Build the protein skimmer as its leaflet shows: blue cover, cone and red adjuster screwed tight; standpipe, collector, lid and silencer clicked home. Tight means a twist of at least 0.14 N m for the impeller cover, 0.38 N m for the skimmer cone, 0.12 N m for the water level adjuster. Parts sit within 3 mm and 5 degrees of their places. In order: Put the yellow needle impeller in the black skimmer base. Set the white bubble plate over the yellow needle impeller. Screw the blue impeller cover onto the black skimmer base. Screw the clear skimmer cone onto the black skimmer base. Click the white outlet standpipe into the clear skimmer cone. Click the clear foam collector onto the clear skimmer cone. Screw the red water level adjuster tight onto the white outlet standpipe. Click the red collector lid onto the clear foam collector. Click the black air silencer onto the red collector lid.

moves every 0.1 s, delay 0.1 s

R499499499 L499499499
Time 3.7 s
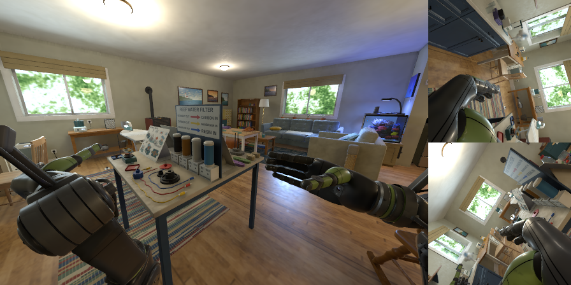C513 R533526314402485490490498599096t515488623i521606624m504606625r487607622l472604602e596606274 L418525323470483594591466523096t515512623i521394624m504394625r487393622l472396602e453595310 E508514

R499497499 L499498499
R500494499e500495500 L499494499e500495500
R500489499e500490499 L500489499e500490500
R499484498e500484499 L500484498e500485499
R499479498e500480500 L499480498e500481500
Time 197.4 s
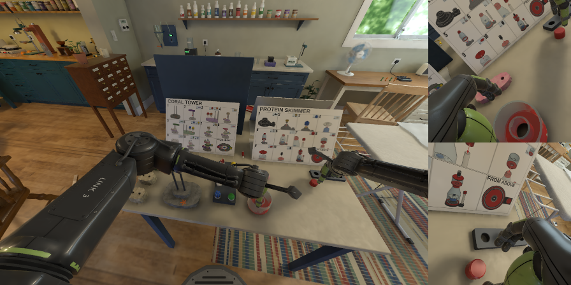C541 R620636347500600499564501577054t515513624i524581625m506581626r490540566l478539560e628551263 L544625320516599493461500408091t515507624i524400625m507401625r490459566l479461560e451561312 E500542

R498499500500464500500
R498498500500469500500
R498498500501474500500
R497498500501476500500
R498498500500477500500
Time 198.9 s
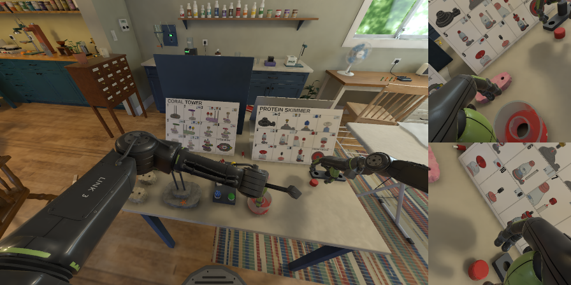C541 R618636348499600500462499592054t515513624i524581625m507581626r490540566l478539560e629554259 L544625320516599493461500408091t515507624i524400625m507401625r490459566l479461560e451561312 E500542

hold
R499499498
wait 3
R498506497 L500506499t501506498i499495499m500493500e503514497
R497513496e499506503 L502514498e503525495
R497518496 L503520498i500495499e503531493
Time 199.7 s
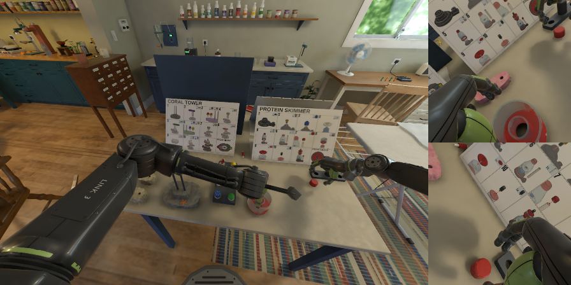C541 R618639347499600500462500592054t515513624i524581625m507581626r490540566l478539560e629555259 L544627320516599493461500408096t515509624i524397625m507397625r490459566l479461560e451564312 E500542

R498520497 L503521498t500502500e503531492
R498516499 L502518498i500499500e502523493
R498513499 L501514498e503518494
R499506499 L500507498
hold
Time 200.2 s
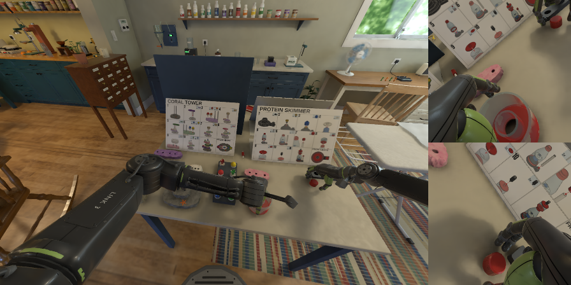C541 R618648347499600500462500592054t515513624i524581625m507581626r490540566l478539560e628559261 L546637319516599493461500408096t515512623i524394624m507394625r490459566l479461560e451577308 E500542

hold
Rt500505500i500495500m500494499 Lt500490501i500505501m499506500
hold
Rt500505500i500495500 Li500506501
Rt500504500i500495500m500495500 Lt500494500i500506500m500506500
Rt500504500i500495500 Lt500500501
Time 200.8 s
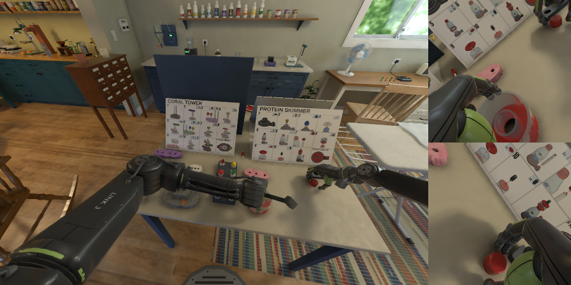C541 R618648347499600500462499592044t515517624i524577625m506576625r490540566l478539560e628559262 L546637319516598493461500408089t515503624i523399625m506399625r490459566l479461560e452578308 E500542

Rt500504500i500495500m500496500 Li500499500m500506500
Rt500504500i500495500m500496500 Lt500492501i500501501m500501501
Rt500504500i500495500m500496500 Lt500485501i500504501m500502501r500500498l500500498
Rt500504500i500495500m500496500 Lt500480500i500508501m500505500r500500497
Rt500504500i500495500m500496500 Lt500484500m500508500l501500497
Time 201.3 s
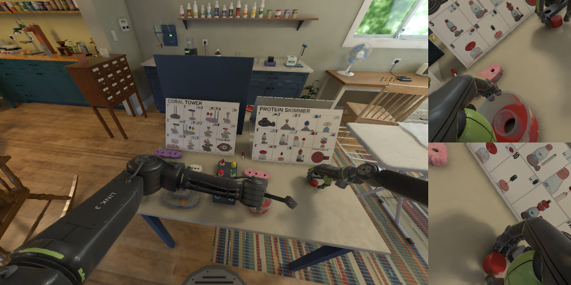C541 R618648347499600500462499592032t515523624i524569625m506570625r490540566l478539560e628559262 L546637319516598493461500408085t515501625i524401625m506401626r490459566l479461559e452578308 E500542

Rt500504500i500495500m500496500 Lr500500497
Rt499500500i500499500m500501500 Lr500500497l501499497
Rt500506498i500498499m500499499r500500499l501500499
Rt501511497i499496498m500497498r500500497l501500497 Lr500500497l500500498
Rt501514497i499494498m500494498 Lt501485501r500500497l500500498
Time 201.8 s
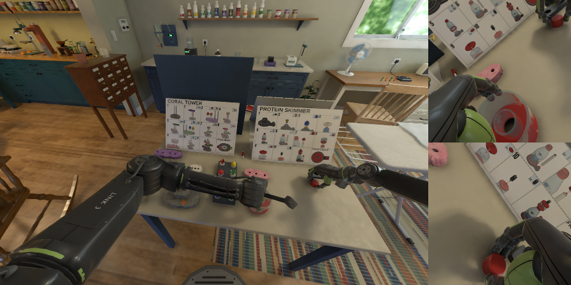C541 R618648347499600500462500592027t515525624i524566625m506568625r490540566l479539559e628559261 L546637319516599493461500408084t515500624i524401625m506401625r490460561l479460555e452578308 E500542

Rr500500497
Rr500500497l501501497 Lr500499497l500499498
Rt501511497
Rr500500497
Rr500500497l500500498 Lt502485501i499508502r499499499l500499499
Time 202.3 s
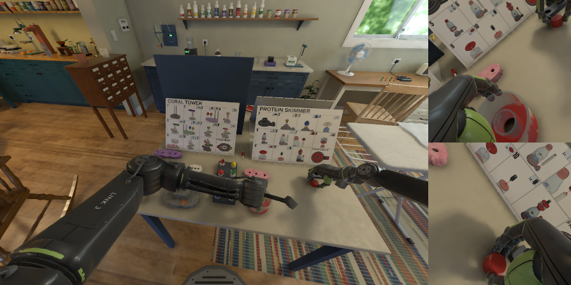C541 R618648347499600500462500592025t515526624i524566625m507567625r490540561l479540555e628559261 L546637319516599493461500408084t515501624i524402625m506402625r491459557l479460552e452578308 E500542

hold
R498498499r500501497l500500498
R498497499 Lt501485501i499508501r500499499l500499499
hold
Rt502511498r499501499l500501499
hold
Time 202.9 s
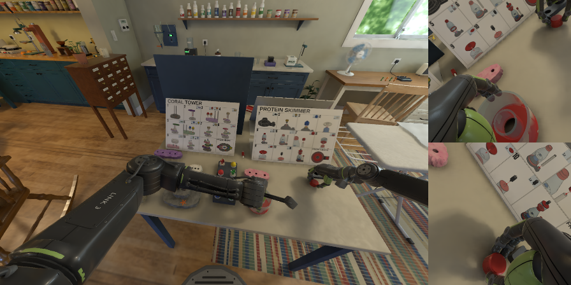C541 R618648347499600500462499592025t515526624i524566625m507567625r490541557l479540552e628559261 L546637319516598493461500408084t516501624i524402625m506402625r490458556l478458551e452578308 E500542

hold
R499491499r500501499l500501499 L499491499e501504498
R498482499500501499500 L498481498500499500500e499508497
R494468498500505500500 L494468493500495500500e499503499
R490457495500508500500 L490456488500492500500
